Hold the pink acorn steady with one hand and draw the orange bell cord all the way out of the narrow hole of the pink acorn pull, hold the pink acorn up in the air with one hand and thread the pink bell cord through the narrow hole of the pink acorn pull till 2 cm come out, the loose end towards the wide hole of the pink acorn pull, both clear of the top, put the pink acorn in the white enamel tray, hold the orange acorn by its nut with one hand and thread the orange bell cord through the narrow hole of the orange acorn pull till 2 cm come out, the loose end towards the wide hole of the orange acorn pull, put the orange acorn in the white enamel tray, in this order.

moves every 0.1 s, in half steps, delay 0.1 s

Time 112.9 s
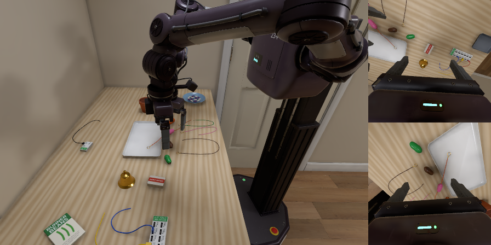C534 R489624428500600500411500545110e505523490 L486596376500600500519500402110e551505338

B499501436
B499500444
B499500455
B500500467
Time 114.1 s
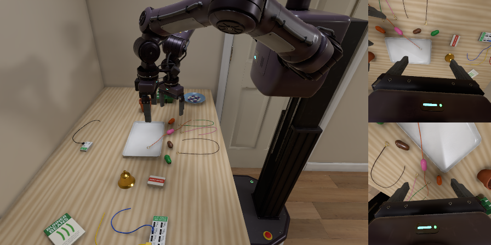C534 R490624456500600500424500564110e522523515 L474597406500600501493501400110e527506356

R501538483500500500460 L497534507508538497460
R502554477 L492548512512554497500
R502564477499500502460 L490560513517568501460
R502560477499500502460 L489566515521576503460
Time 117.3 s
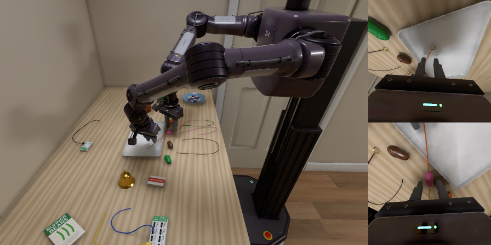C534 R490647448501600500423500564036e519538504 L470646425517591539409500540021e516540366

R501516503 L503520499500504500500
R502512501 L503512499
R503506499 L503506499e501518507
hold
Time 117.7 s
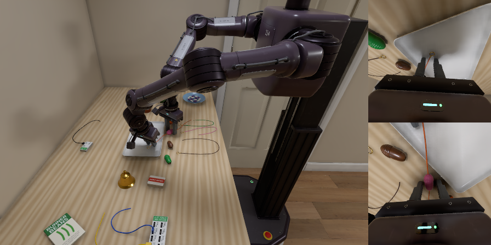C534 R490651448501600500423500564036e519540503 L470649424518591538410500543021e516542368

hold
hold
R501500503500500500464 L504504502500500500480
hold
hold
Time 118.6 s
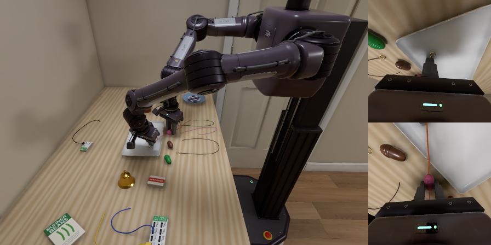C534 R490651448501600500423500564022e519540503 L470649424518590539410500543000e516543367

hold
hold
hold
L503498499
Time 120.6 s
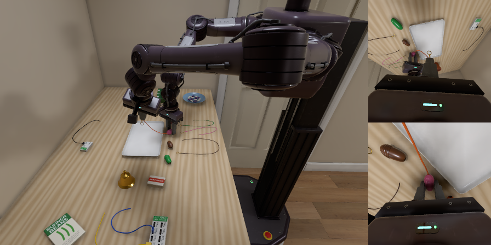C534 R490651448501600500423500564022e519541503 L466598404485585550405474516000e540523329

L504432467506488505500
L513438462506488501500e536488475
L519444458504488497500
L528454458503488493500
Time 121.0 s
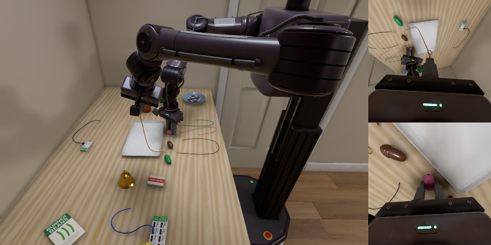C534 R490651448501600500423500564022e519540503 L468585395479583552404472506000e550521322

L535466459502488490500
L543486465501488489500
L550506473500488487500
L558526481499488484500
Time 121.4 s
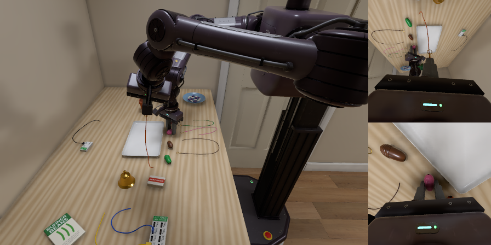C534 R490651448501600500423500564022e519540503 L476581388480583552402479497000e556522318

L564542486497490483500
L569556488495490482500
L569562488495488482500
L568562483492488483500
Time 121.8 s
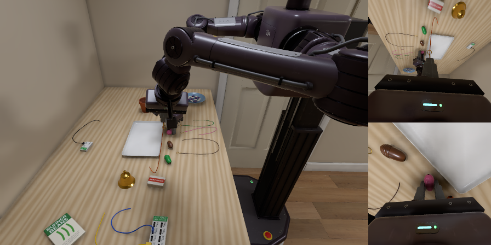C534 R490651448501600500423500564022e519540503 L491593384488587548401493488000e565528313

L567562474490488484500
L563564465486488487500
L561566455485486489500
L558566447483486490500
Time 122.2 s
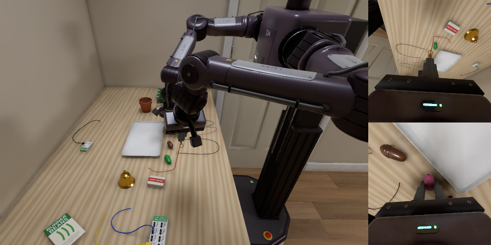C534 R490651448501600500423500564022e519540503 L503606377492591540402501480000e571532312

L555566444483486490500
L553566443482486492500
L554566441481484493500
L554564441481484493500
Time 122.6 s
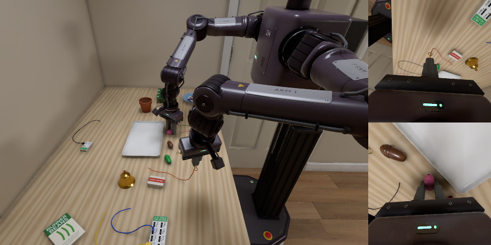C534 R490651448501600500423500564022e519540503 L516623363495597525406504467000e582538310

L554564441481484493500
L554566441481484493500
L554566441481484493500
L550562446480486495500
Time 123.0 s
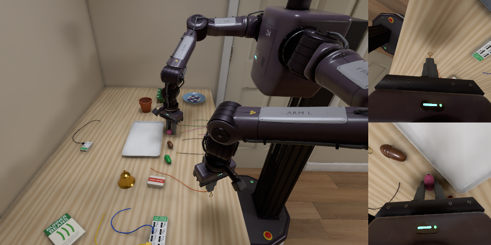C534 R490651448501600500423500564022e519540503 L527638349498599511411503455000e589540309

L544556452482488496500
L535546463487490499500
L524536476492492498500
L515524487494496499500
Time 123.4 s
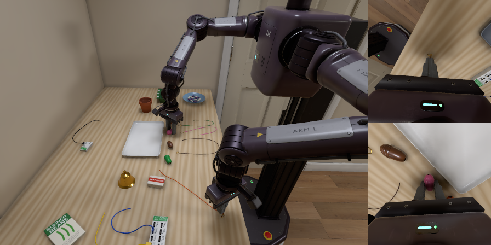C534 R490651448501600500423500564022e519540503 L535649341500600501415501448000e591540309

L507512494497498501520
L504508500
hold
hold
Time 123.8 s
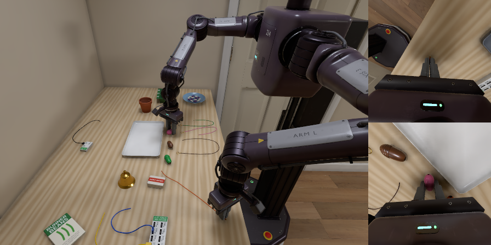C534 R490651448501600500423500564022e519540503 L536650339500600500415500447002e591540309

hold
hold
hold
hold
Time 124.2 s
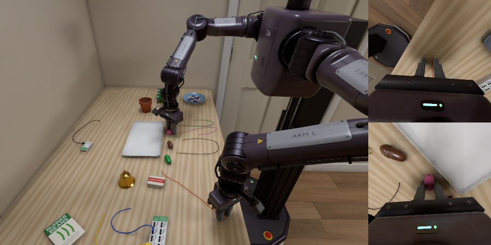C534 R490651448501600500423500564022e519540503 L536651340500600500415500447020e590540309

hold
hold
L501498503
hold
L501498503
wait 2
R502492501 L501490503
R502482501 L500482504
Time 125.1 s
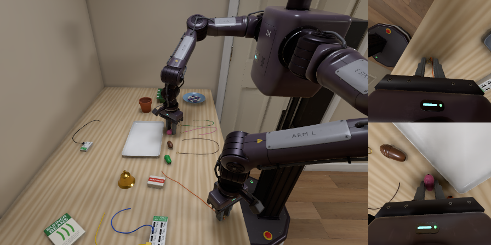C534 R490651448501600500423500564022e519540503 L536650340500600500415500447020e590540309

R499468502496500503500 L495472511
R496458503495500506500 L489466524500498500500
R489454504490502511500 L475470544
R479452501483502517500 L462476562500496500500
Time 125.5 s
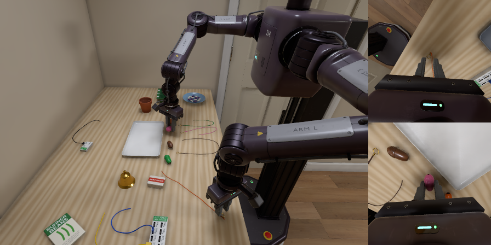C534 R490645448498600499423499564022e519537506 L534645342500600500416500446020e590540309

R468458503476502524500 L454486575498494499500
R462464502469502529500 L449492585498494499500
R457466502465504532500 L454494589500494500500
R455466501463504536500 L465496589502492501500
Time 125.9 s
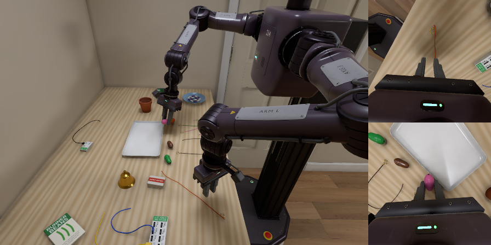C534 R481635448478595479425497566022e525533526 L523642360500600500418500443020e564538313

R456466499463504538500 L478496594502492501500
R455468501461504537500e537524568 L492496598500494500500
R454472505462502535500 L502498600500494500500
R451476506461502537500 L505500602500494500500
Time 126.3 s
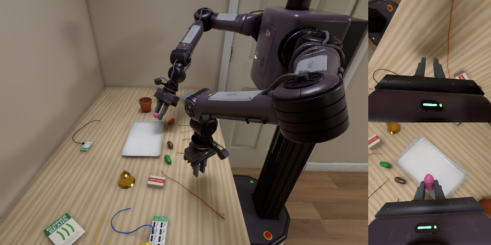C534 R471628448454577455428496569022e533538540 L519642381500600500421500439020e545539323

R451480506461502537500 L509500604500494500500
R450480508461502537500 L509498604500492500500
R450480508461502537500 L508498601500492500500
R453482507462502535500 L508498601502494501500
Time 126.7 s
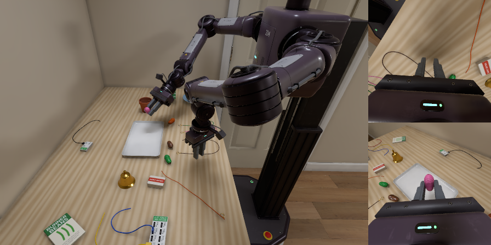C534 R460623450436546439430498571022e538550545 L520642404500600499425500434020e529543340

R460482506465502532500 L510498602502494501500
R467484504469500528500 L511500600500494500500e451510601
R479490503477500520500 L516500598500494500500e455492605
R488494501487500514500 L522500594500494500500e466492601
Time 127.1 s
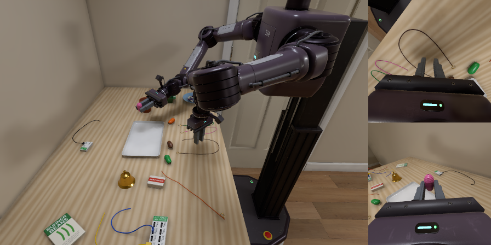C534 R451620451429518432431500572022e539559543 L522642423500600500427500431020e520546355

L535500589500494500500e478508594
R501498498499500502500 L549500585502492501500e488516592
L559502581502492501500e492500593
L564502576502494501500e498498594
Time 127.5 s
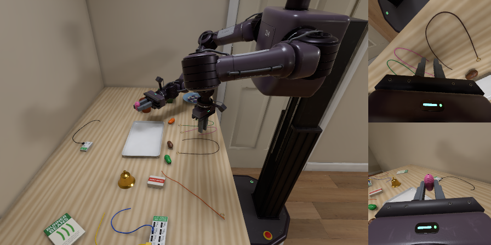C534 R449620452428509431431500572022e539563540 L529642443500600499431500427020e515546377

R503498499 L559502567500494500500e505508584
R503498499500500500500 L553502558500496500500
L537500539
R502498496 L523500522502498501500
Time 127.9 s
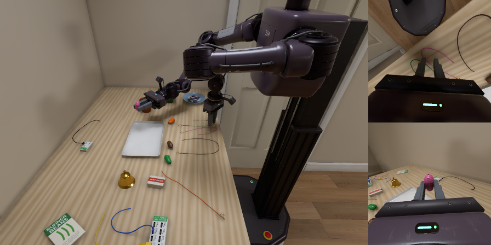C534 R449620452428509431431500572022e539563540 L541643459500600499434500425020e515547396

L512500508
hold
L501498498500500500500
hold
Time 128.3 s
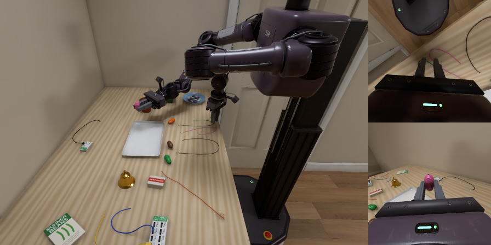C534 R449620451428509431431500572022e539563540 L544643462500600500435500424020e516548400

L503500499
L503504499
L504510497
L503520495
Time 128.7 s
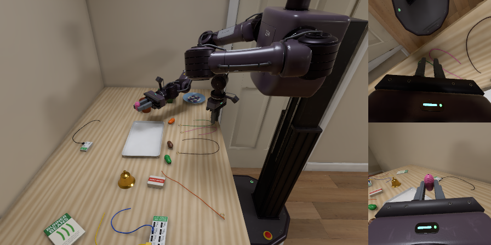C534 R449620452428509431431500572022e539563540 L544643462500600500435500424020e516549400

L503528495
L504530497500498500500
L504528497
L504520497
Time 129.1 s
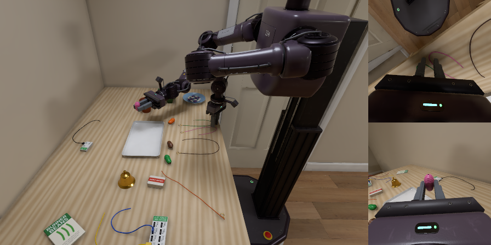C534 R449620452428509431431500572022e539563540 L545650462500600500436500423020e517553400

L504510497
hold
hold
L501504498500500500480
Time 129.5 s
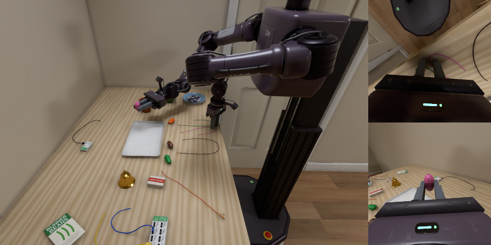C534 R449620452428509431431500572022e539563540 L545651462500600500436500423020e517553400

hold
hold
hold
hold
L502504496
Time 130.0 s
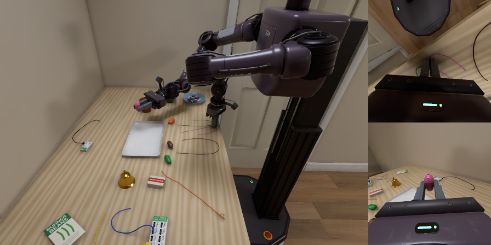C534 R449620452428509431431500572022e539563540 L545651462500600500436500423001e517553400

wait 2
L502502496
L502496496
L500486496
L494474495502498501500
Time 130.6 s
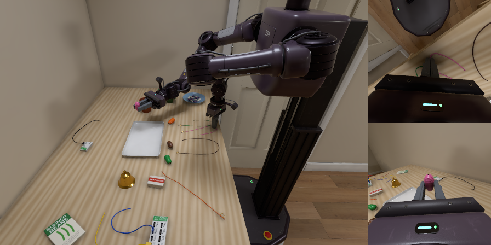C534 R449620452428509431431500572022e539563540 L545651461500600500436500423001e517553400

L486462491505496503500e489470473
L479452488510494502500
L468446483512492503500
L462444478516490503500
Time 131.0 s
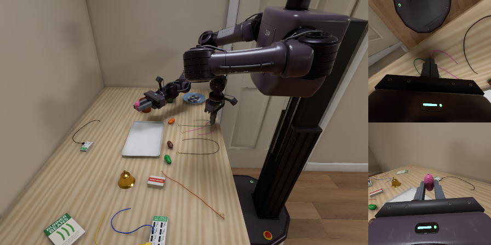C534 R449620452428509431431500572022e539563540 L539641459498600506439504421001e515546391

L455442474518488504500
L450440474518488504500
L450438474521488503500
L450438474521486503500
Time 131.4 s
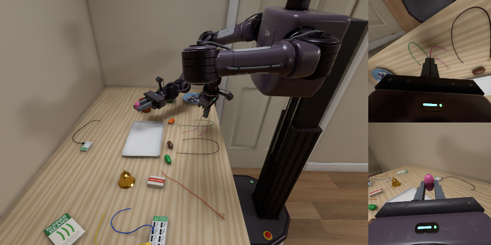C534 R449620451428509431431500572022e539563540 L528627454494598520447514417001e515540371

L448440474521486503500e523476409
L449442472521488503500e528478412
L450440470520488500500e535484415
L454440467520488500500e541490418
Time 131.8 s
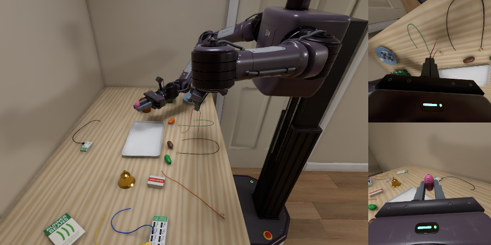C534 R449620451428509431431500572022e539563540 L518616449490594533454525415001e519536356

L455442464522488501500e549488419
Re495502496 L460444459522488499500
L459444455522488499500
L460444453521488499500
